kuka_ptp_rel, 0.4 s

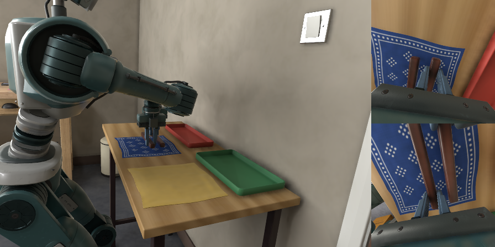R joints 73 -8 -94 83 73 -87 6, 346 136 36, 1 0 -100, 100 -5 1, 20. L joints 80 60 -99 114 78 -76 -38, 398 263 38, 0 0 -100, 100 -5 0, 20. Torso joints 382. Base. Camera 54 -825 376, 41 88 -24, 91 -40 7

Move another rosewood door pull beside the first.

R: PTP_REL {A1 -1.24, A2 -0.33, A3 -1.03, A4 -1.10, A5 -1.06, A6 1.16, A7 -0.34}
R: GRIP(0.0)
L: PTP_REL {A1 -1.77, A2 0.37, A3 -0.78, A4 1.10, A5 -2.17, A6 1.46, A7 1.82}
L: GRIP(0.0)
